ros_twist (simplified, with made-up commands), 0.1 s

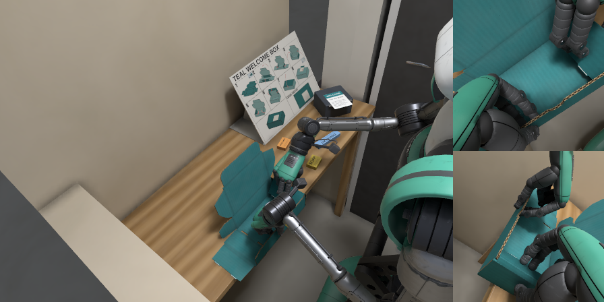R 388 -9 51, 0 9 -100, 13 99 9, 26, tips 15 27 124, 23 67 125, 6 68 125, -10 41 61, -22 40 55. L 361 132 37, -31 -9 -95, -94 21 28, 0, tips 14 -38 123, 23 -52 124, 1 -51 125, -10 -43 56, -22 -42 51. Base. Camera 108 590 910, 47 -54 -70, -82 -55 -13

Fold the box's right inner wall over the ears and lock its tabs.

right_twist: {linear: {x: 0.002, y: -0.007, z: -0.014}, angular: {x: -0.13, y: -0.06, z: 0.00}}
right_gripper: {position: 0.009}
right_thumb: {thumb_x: 0.004, thumb_y: 0.029, thumb_z: -0.005}
right_index: {index_x: 0.000, index_y: -0.015, index_z: -0.001}
right_middle: {middle_x: 0.000, middle_y: -0.023, middle_z: -0.008}
right_ring: {ring_x: 0.000, ring_y: 0.000, ring_z: 0.000}
right_little: {little_x: 0.000, little_y: 0.000, little_z: 0.000}
left_twist: {linear: {x: 0.000, y: 0.000, z: 0.000}, angular: {x: 0.00, y: 0.00, z: 0.00}}
left_gripper: {position: 0.000}
left_thumb: {thumb_x: 0.000, thumb_y: 0.000, thumb_z: 0.000}
left_index: {index_x: 0.000, index_y: 0.000, index_z: 0.000}
left_middle: {middle_x: 0.000, middle_y: 0.000, middle_z: 0.000}
left_ring: {ring_x: 0.000, ring_y: 0.000, ring_z: 0.000}
left_little: {little_x: 0.000, little_y: 0.000, little_z: 0.000}
cmd_vel: {linear: {x: 0.000, y: 0.000}, angular: {z: 0.00}}
